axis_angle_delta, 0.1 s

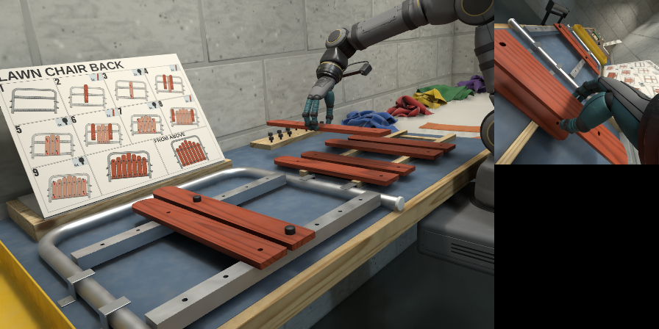R 428 157 102, -1 6 -100, 0 100 6, 45, tips 13 10 105, 20 67 105, 6 68 105. Base. Camera -168 924 289, 73 -63 -27, -67 -73 -10

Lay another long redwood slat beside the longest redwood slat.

position: -0.7 7.2 0.0; rotation: 0.91 -0.41 0.00 1.4; gripper: 3.0; thumb: 0.1 1.4 -0.2; index: -0.1 -0.7 -0.1; middle: 0.0 -0.7 -0.1
base: 0.0 0.0 0.0
